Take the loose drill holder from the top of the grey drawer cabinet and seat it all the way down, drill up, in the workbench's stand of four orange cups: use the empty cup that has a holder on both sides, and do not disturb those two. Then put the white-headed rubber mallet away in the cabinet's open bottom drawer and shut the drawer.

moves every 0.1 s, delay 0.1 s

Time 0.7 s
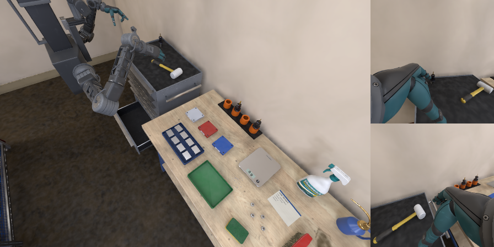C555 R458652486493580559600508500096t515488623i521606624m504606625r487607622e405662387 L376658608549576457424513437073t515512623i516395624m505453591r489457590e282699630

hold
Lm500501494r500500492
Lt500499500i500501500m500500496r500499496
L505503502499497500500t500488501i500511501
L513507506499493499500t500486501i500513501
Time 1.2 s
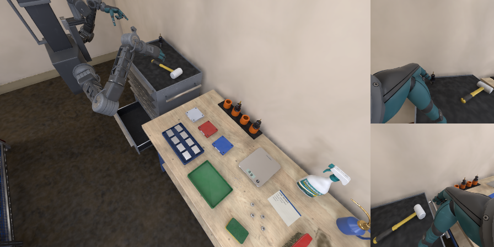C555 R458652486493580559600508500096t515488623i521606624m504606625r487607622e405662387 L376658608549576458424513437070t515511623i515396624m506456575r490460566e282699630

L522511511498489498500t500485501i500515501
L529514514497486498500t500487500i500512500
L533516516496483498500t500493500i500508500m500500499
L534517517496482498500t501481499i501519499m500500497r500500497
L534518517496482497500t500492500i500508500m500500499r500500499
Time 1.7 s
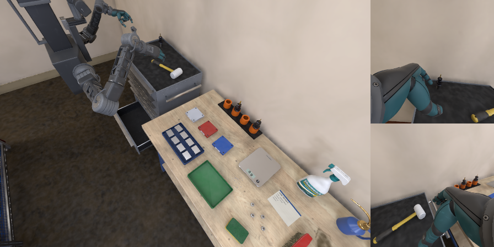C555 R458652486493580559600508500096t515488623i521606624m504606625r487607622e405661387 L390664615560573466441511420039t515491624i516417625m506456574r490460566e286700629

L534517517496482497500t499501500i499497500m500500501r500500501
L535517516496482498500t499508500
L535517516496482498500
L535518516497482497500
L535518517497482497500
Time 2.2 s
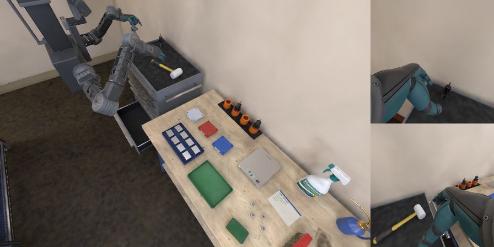C555 R458652486493580559600508500096t515488623i521606624m504606625r487607622e405661387 L408673624571568482469506405037t515489624i515417625m506456574r490460566e299704627

L534518516496482498500
L533516515496483498500
L528513513497485498500
L521511510498488499500
L513507506499493499500e511497496
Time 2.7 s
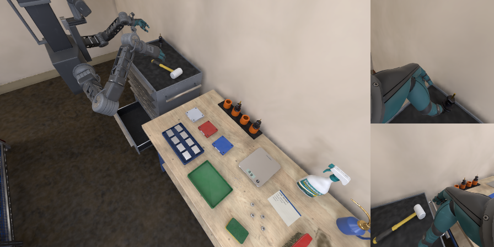C555 R458652486493580559600508500096t515488623i521606624m504606625r487607622e405661387 L425681632576565499498501400038t515489624i515417625m506456574r490460566e314706621

hold
hold
hold
L502501500
L510508501
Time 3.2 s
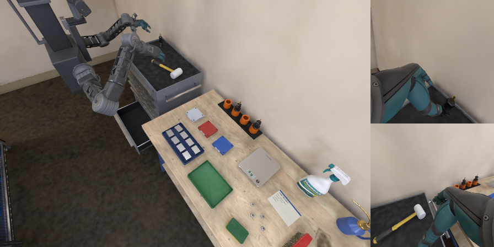C555 R457652486493580559600508500096t515488623i521606624m504606625r487607622e405662387 L427682633577564502502500400038t515489624i515417625m506456574r490460566e317705620

L520516502
L529525503
L533528504
L529525503
L521517502
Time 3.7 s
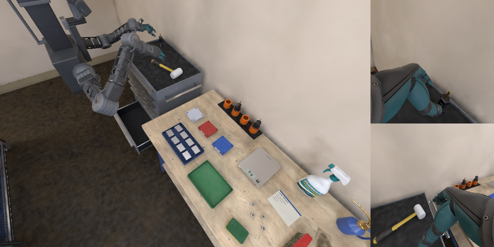C555 R458652486493580559600508500096t515488623i521606624m504606625r487607622e405662387 L440693635576564501502500400038t515489624i515417625m506456574r490460566e323707616

L511509501
L503503501
hold
hold
L506505500
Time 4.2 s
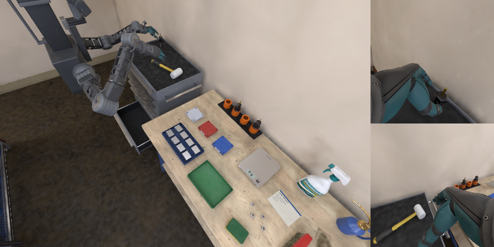C555 R457652486493580559600508500096t515488623i521606624m504606625r487607622e405662387 L444696635577564502502500400038t515489624i515417625m506456574r490460566e326708614

L511510499
L515513499
L514512499
L514511499
L511510499e507497497
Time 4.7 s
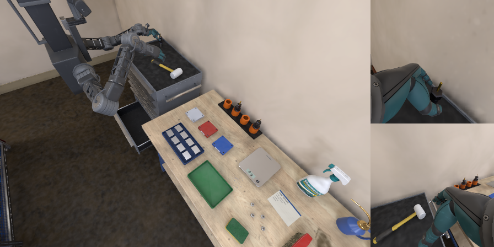C555 R458652486493580559600508500096t515488623i521606624m504606625r487607622e405662387 L450701635577564501502500400038t515489624i515417625m506456574r490460566e329708611

L507506500
hold
hold
hold
Lt500494500i500505500
hold
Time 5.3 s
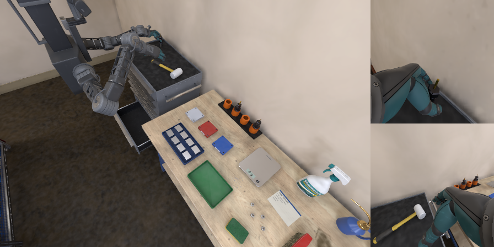C555 R458652486493580559600508500096t515488623i521606624m504606625r487607622e405662387 L452703635577564502502500400038t515489624i515417625m506456574r490460566e331708611

Li500505500
Lt500496500i500505500
Lt500497500i500505500
Lt500497500i500505500
Lt500496500i500505500
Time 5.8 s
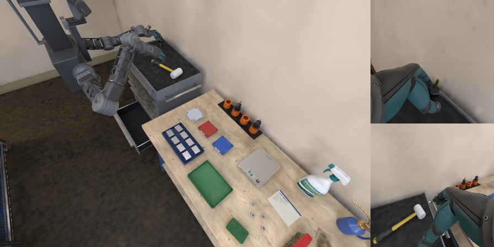C555 R458652486493580559600508500096t515488623i521606624m504606625r487607622e405662387 L452703635577564502502500400027t515482624i515425625m506456574r490460566e331708611

Lt500496500i500505500
Lt500496500i500505500
Lt500496500i500505500
Lt500496500i500505500
Lt500496500i500505500
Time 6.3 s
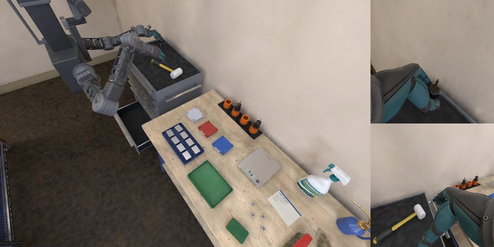C555 R458652486493580559600508500096t515488623i521606624m504606625r487607622e405662387 L452703635577564502502500400018t515477624i515432625m506456574r490460566e331708611

Lt500501500i500505500
Li500505500
L500500500i500506500
Li500504500
Lt501486497i502512495m500500499r500500498
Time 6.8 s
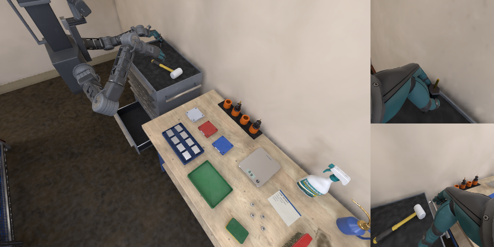C555 R458652486493580559600508500096t515488623i521606624m504606625r487607622e405662387 L452703635577564502502500400015t515477624i515439626m506456574r490460566e331708611

Lt503476493i504520491m500500497r500500497
Lt502481495i503515494
Lt501480495i502516494m500500497r500500497
Lt502478493i503519491m500500497r500500497
Lt502476492i504521490m500500497
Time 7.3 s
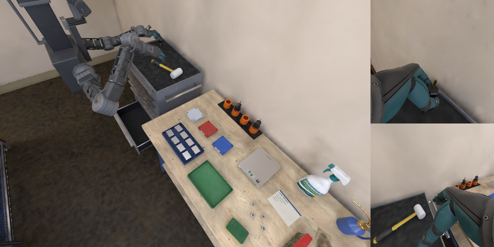C555 R458652486493580559600508500096t515488623i521606624m504606625r487607622e405662387 L452703635577564502502500400007t515472623i516443624m506456571r490460563e331708611

Lt503474491i505524489m500500497r500499497
Lm500500497
Lt503474491i505523489m500500497r500499497
Lt503473490i505523489m500500497r500499497
L500498501
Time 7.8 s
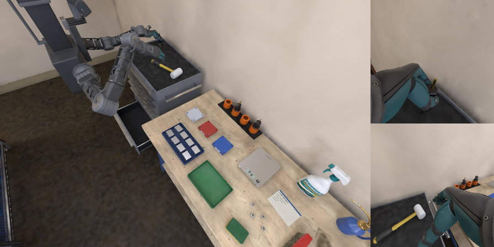C555 R457652486493580559600508500096t515488623i521606624m504606625r487607622e405662387 L452703635577564502502500400005t515470623i516445624m506455566r490459559e331708611

Lt503473489i505524488m500500498r500499498
Lt503472489r500499499
Li505525487
Lt504472489
L500491500t504471488
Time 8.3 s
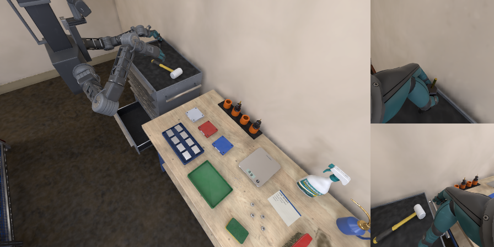C555 R457652486493580559600508500096t515488623i521606624m504606625r487607622e405662387 L452703635577564502502500400004t515469623i517446623m506454563r490457556e331708611

L500480500t504469487i505527485
L501468500500499500500t505468486i506528484
L502462500
L507459498500497500500
L515461497500494501500
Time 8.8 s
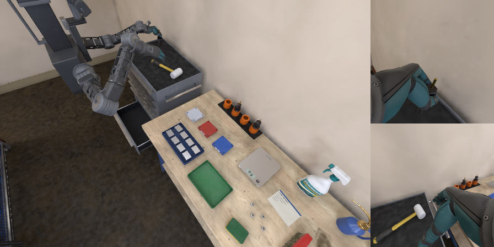C555 R457652486493580559600508500096t515488623i521606624m504606625r487607622e405662387 L452693635577564502503500400003t515468623i517446623m506454563r490457556e334703610

L525466495500489501500
L534470494500486500500
L534477493500486500500
L527483494500488500500e528456464
L515489496501492500500e517469476
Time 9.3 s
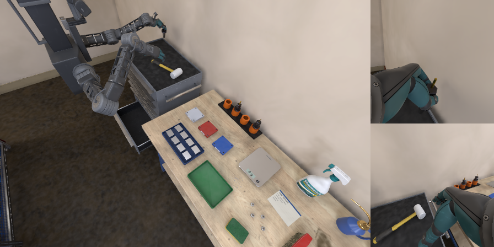C555 R458652486493580559600508500096t515488623i521606624m504606625r487607622e405661387 L465676633575564516521500402003t515468623i517446623m506454563r490457556e352684597

L505494500e507485489
L501498501500499500500
hold
hold
B500499500
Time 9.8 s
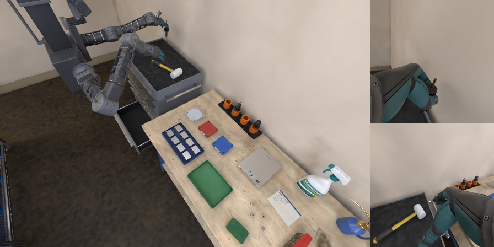C555 R457653486493580559600508500096t515488623i521606624m504606625r487607622e405662387 L469674632574564521528500404003t516468623i517446623m506454563r490457556e356676590

B500496500
B500491500
B500486499
L501499499 B500481499
B500476499
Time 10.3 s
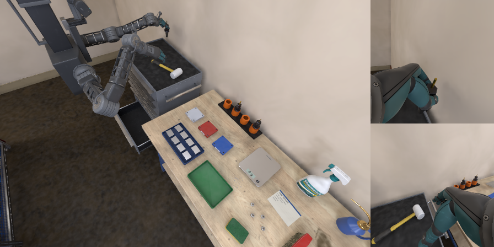C555 R459653484493580559600508500096t515488623i521606624m504606625r487607622e407662384 L471674630574564521528500404003t516468623i517446623m506454563r490457556e358676588

B500471499
B500466499
B500462499
Li506527485 B500458499
B500454498
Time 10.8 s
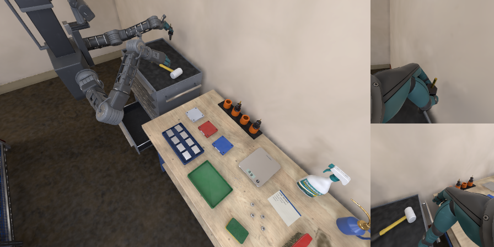C555 R469653468494580559600508499096t515488623i521606624m504606625r487607622e418662367 L482674614574564521527500404003t516468623i517446623m506454563r490457556e370676571

B501450498
B501447498
B500443498
B500439498
B501436498
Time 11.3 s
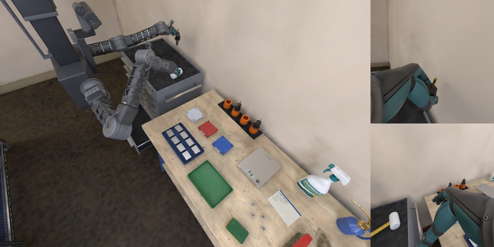C555 R483652448494580560600508499096t515488623i521606624m504606625r487607622e430662349 L497674594574564521527500404003t516468623i517446623m506454563r490457556e383676553

B501434498
B501431498
B501429497
B501427497
B501425497
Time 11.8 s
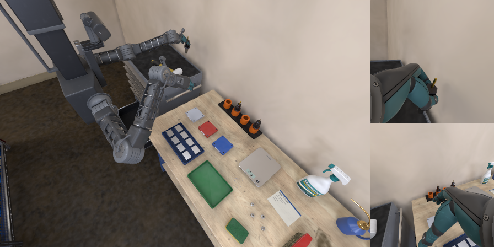C555 R503653418494580560600508498096t515488623i521606624m504606625r487607622e449662319 L518674564574564520526500403003t516468623i517446623m506454563r490457556e404676524

B502423498
B502422498
B502422497
B502422497
B502421497
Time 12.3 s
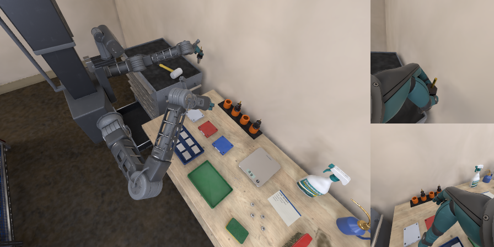C555 R526652384495580560600508497096t515488623i521606624m504606625r487607622e471662286 L542674530574564519525500403003t516468623i517446623m506454563r490457556e428676491

B503421498
Lt505468486i505527486 B503422497
B502423497
B503424497
B503425498
